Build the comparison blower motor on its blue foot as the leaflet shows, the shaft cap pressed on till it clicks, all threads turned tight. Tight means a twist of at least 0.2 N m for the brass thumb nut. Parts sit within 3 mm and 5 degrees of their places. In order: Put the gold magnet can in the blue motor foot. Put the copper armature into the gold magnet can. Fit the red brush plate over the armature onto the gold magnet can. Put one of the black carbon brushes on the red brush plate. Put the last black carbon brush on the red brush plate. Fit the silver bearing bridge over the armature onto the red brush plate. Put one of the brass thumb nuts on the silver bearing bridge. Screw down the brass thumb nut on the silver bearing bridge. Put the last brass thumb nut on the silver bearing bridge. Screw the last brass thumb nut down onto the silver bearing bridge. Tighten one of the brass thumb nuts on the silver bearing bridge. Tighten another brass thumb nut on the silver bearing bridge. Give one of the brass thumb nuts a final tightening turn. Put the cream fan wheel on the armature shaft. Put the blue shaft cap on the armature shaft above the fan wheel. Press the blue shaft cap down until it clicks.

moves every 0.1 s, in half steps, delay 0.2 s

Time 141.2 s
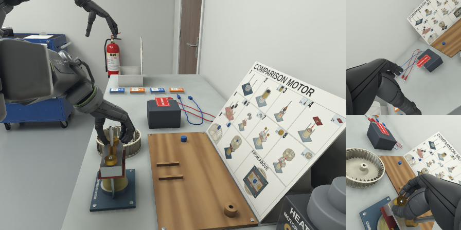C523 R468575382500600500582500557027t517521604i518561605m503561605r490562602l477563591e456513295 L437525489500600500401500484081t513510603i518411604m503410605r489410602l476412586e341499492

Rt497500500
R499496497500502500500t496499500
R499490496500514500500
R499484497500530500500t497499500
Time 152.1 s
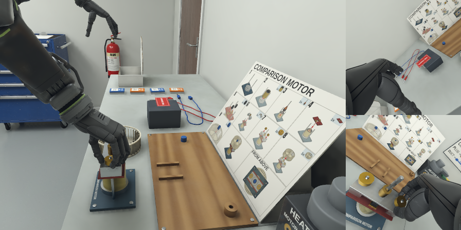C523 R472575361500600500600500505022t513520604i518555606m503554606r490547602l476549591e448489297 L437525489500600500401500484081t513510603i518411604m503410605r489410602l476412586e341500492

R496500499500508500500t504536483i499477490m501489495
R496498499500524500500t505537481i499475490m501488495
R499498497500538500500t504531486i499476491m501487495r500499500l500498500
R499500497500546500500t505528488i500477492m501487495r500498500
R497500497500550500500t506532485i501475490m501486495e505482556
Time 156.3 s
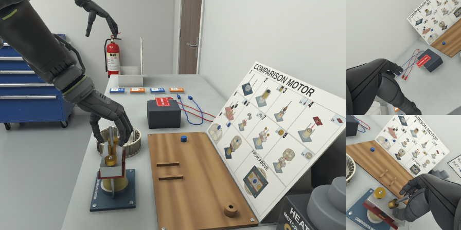C523 R470568373500600499599500515031t512517604i518561606m503561605r490562602l477563592e448486303 L437525489500600500401500484081t513510603i518411604m503410605r489410602l476412586e341500492

R494516519503466499500
R498520506502458501500
R498522499500454500500
R499524497500452500500
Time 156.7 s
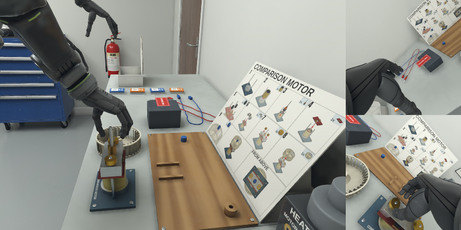C523 R468570382500600500597500526031t512517604i518561606m503561605r490562602l477563592e451487310 L437525489500600500401500484081t513510603i518411604m503410605r489410602l476412586e341499492

R499522497500454500500e503518472
R499516497500466500500e500510481
hold
hold
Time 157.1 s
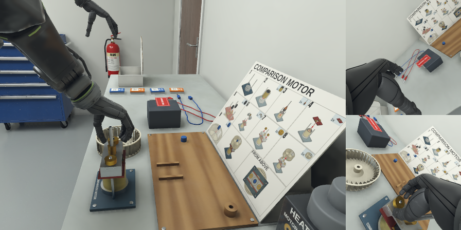C523 R468574382500600499586500550031t512517604i518561606m503561605r490562602l477563592e452491305 L437525489500600500401500484081t513510603i518411604m503410605r489410602l476412586e341499492

hold
hold
R468498506
R446498512
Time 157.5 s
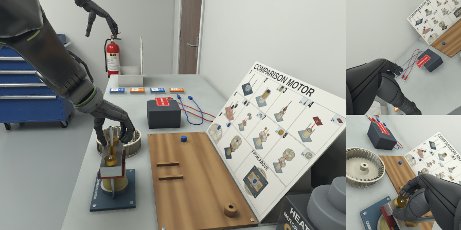C523 R468575382500600499582500557031t512517604i518561606m503561605r490562602l477563592e451491304 L437525489500600500401500484081t513510603i518411604m503410605r489410602l476412586e341500492

R452498505
R476500490
R497500478502500501500m501492499r501495500
R503500472m501490498r502493499
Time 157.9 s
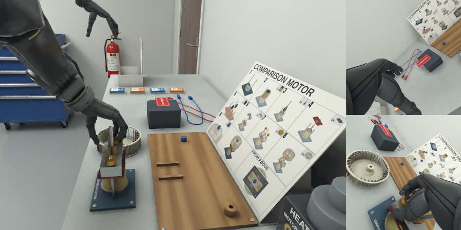C523 R463575383500600499582500557035t512517604i518561606m503568606r488567603l477563592e452491306 L437525489500600500401499484081t513510603i518411604m503410605r489410602l476412586e341500492

R509500467m500488498r502491499e492498472
R514500463m499485497r501490499e491498470
R517500461m498482496r501492499e493504470
R522502465m499480495e497514470
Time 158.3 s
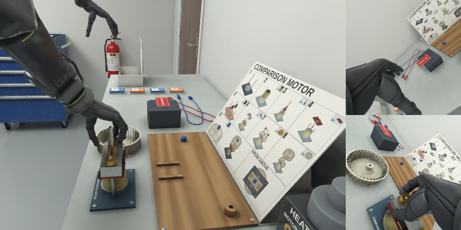C523 R464575381500600501582500558038t513517604i519563606m505571607r490563602l477563592e451491302 L436525490500600499401500484081t513510603i518411604m503410605r489410602l476412586e341499492

R537502491i497492499m499480495r500502500e508522494
R544500525i496487498m500487495r499504500e518520527
R531498546i497488498m500503501
R509498549i499496499m500509503
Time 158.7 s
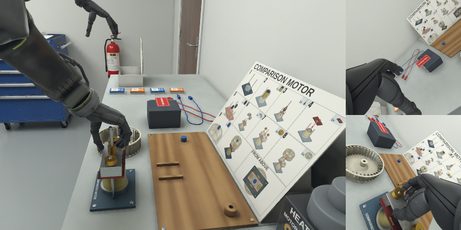C523 R469575377500600500582500557029t513517604i518565606m504552602r490559602l477563592e450493297 L437525488500600500401500484081t513510603i518411604m503410605r489410602l476412586e341499492

R489500541i501502501m500510504
R480498529500498500500t504505500
R483500501500486500500t506509500i501503501
R485500474500470500500t505511499
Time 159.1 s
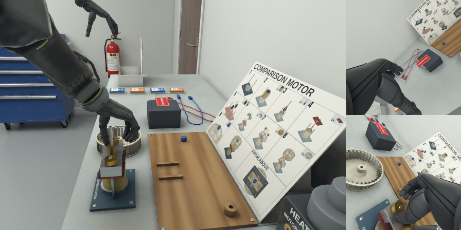C523 R470575385500600500582500557038t508509604i517559605m504560605r489561602l477563592e453494304 L437525489500600500401500484081t513510603i518411604m503410605r489410602l476412586e341499492

R492500466503458499500t503509499e483498448
R496498473503456499500t501507499
R498498487503466499500t500504500
Rt499502500m500498499
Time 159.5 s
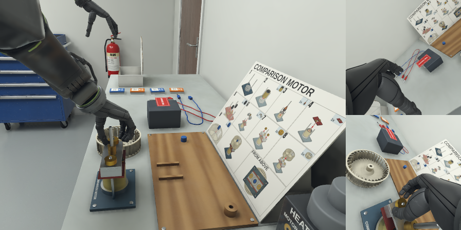C523 R468575383500600500572500570030t515519604i518561606m503562606r489561602l477563592e452495301 L437525489500600500401500484081t513510603i518411604m503410605r489410602l476412586e341499492

Rt498501500
Rt497500500
hold
Rt498499500
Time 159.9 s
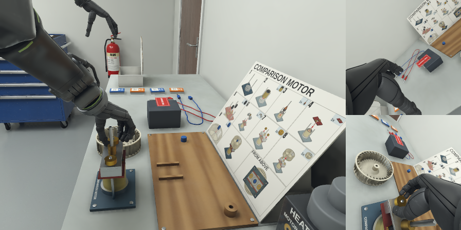C523 R468575382500600500563499577027t515521604i518561606m503561605r489561602l477563592e451494298 L437525489500600500401500484081t513510603i518411604m503410605r489410602l476412586e341500492

Rt498499500
Rt499498500
R497500497t500498500
hold
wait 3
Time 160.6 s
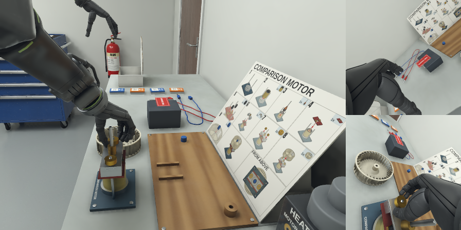C523 R468575382500600500563499577030t512518604i518561606m503561605r489561602l477563592e451494298 L437525489500600500401500484081t513510603i518411604m503410605r489410602l476412586e341500492

Rt500503500i500496500m500498500r500498501l500497500
Rt500505500i500494500m500496500r500496501l500495500
Ri500494500m500496500r500496500l500495500
Rt500504500i500494500m500496500r500494500l500495500
Rt500499500i500499499m500495500r500494500l500495500
